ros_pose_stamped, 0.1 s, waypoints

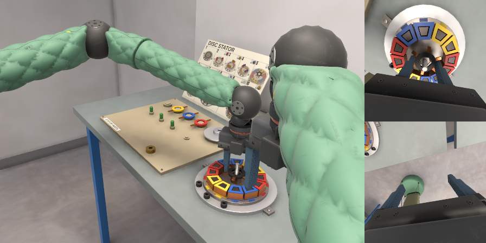R 586 -430 1124, 0 0 -100, 0 -100 0, 110. L 818 -121 911, 0 0 -100, 51 -86 0, 51. Camera 245 -657 1437, 52 73 -44, 82 -57 2
right_pose: {position: {x: 0.5864, y: -0.4301, z: 1.1237}, orientation: {x: 1.000, y: 0.000, z: -0.001, w: 0.000}}
right_gripper: {position: 0.1100}
left_pose: {position: {x: 0.8184, y: -0.1207, z: 0.9109}, orientation: {x: -0.965, y: -0.263, z: -0.003, w: 0.000}}
left_gripper: {position: 0.0510}

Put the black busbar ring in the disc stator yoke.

right_pose: {position: {x: 0.5867, y: -0.4301, z: 1.1235}, orientation: {x: 1.000, y: 0.000, z: -0.001, w: 0.001}}
left_pose: {position: {x: 0.8186, y: -0.1196, z: 0.9016}, orientation: {x: -0.965, y: -0.263, z: -0.001, w: 0.002}}
left_gripper: {position: 0.0410}
